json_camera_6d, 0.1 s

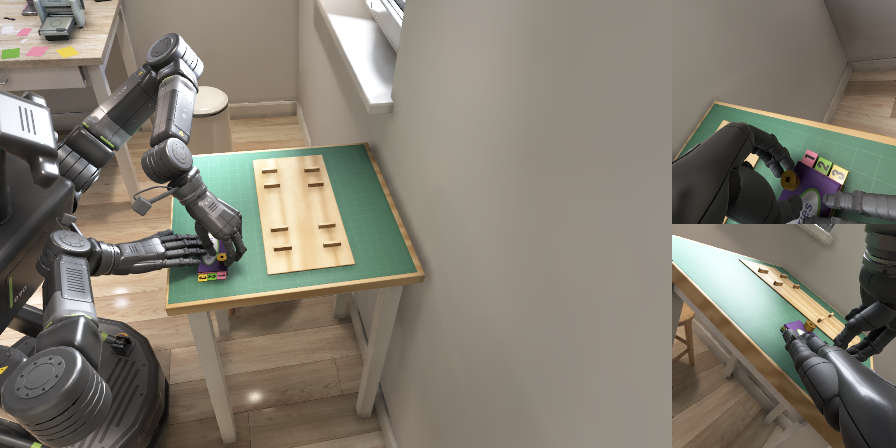R -378 99 1017, 8 54 84, 84 -49 24, 30, tips 55 104 75, 27 143 97, 4 154 102, -17 145 97, -40 123 85. L -240 64 988, -6 71 70, -90 -33 27, 27, tips 15 -26 124, 24 -68 125, 6 -68 125, -10 -40 66, -22 -39 60. Base. Camera 1563, 6 -71 -70
{"right": {"position": [-0.378, 0.099, 1.017], "rotation": [-0.545, -0.682, 0.489, 0.835, -0.495, 0.240], "gripper": 0.030, "thumb": [0.055, 0.104, 0.075], "index": [0.027, 0.143, 0.097], "middle": [0.004, 0.154, 0.102], "ring": [-0.017, 0.145, 0.097], "little": [-0.040, 0.123, 0.085]}, "left": {"position": [-0.240, 0.064, 0.988], "rotation": [-0.425, 0.617, -0.662, -0.904, -0.334, 0.268], "gripper": 0.027, "thumb": [0.015, -0.026, 0.124], "index": [0.024, -0.068, 0.125], "middle": [0.006, -0.068, 0.125], "ring": [-0.010, -0.040, 0.066], "little": [-0.022, -0.039, 0.060]}, "base": [0.000, 0.000, 0.000]}

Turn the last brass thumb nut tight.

{"right": {"position": [-0.381, 0.106, 1.022], "rotation": [-0.538, -0.691, 0.483, 0.843, -0.456, 0.285], "gripper": 0.015, "thumb": [0.055, 0.104, 0.075], "index": [0.027, 0.143, 0.097], "middle": [0.003, 0.143, 0.112], "ring": [-0.018, 0.136, 0.106], "little": [-0.040, 0.123, 0.085]}, "left": {"position": [-0.239, 0.066, 0.987], "rotation": [0.019, 0.701, -0.713, -0.998, -0.027, -0.053], "gripper": 0.027, "thumb": [0.015, -0.026, 0.124], "index": [0.023, -0.068, 0.125], "middle": [0.006, -0.068, 0.125], "ring": [-0.010, -0.040, 0.066], "little": [-0.021, -0.039, 0.059]}, "base": [0.000, 0.000, 0.000]}
